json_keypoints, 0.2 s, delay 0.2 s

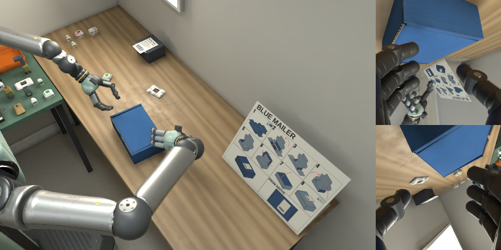R 612 -179 161, 4 79 -61, -86 34 37, 65, tips 0 -42 145, 23 40 147, 0 41 147, -23 41 147. L 548 118 138, 36 -66 -66, 92 35 15, 43, tips 0 31 145, 23 -30 146, 0 -30 147, -23 -30 147. Base. Camera 235 -805 1200, 37 47 -80, 79 -62 0
{"right": {"points": [606.9, -273.8, 233.9, 649.1, -193.2, 144.7, 575.3, -164.5, 176.7], "thumb": [0.0, -42.2, 145.1], "index": [23.0, 40.4, 146.6], "middle": [0.0, 41.0, 146.6], "ring": [-23.0, 40.9, 146.7]}, "left": {"points": [504.8, 197.4, 217.1, 577.0, 129.0, 142.9, 519.3, 107.1, 133.3], "thumb": [0.0, 30.6, 144.6], "index": [23.0, -30.2, 146.4], "middle": [0.0, -29.6, 146.6], "ring": [-23.0, -29.6, 146.5]}, "base": [0.0, 0.0, 0.000]}

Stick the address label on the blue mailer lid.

{"right": {"points": [591.0, -223.5, 277.5, 624.8, -173.8, 170.1, 572.3, -158.0, 174.9], "thumb": [0.0, -26.1, 145.1], "index": [23.0, 22.9, 146.8], "middle": [0.0, 23.5, 146.7], "ring": [-23.0, 23.5, 146.8]}, "left": {"points": [539.6, 268.6, 208.1, 617.6, 203.7, 138.2, 575.6, 167.6, 147.4], "thumb": [0.0, 27.0, 144.1], "index": [23.0, -28.3, 145.9], "middle": [0.0, -27.8, 146.1], "ring": [-23.0, -27.8, 146.0]}}
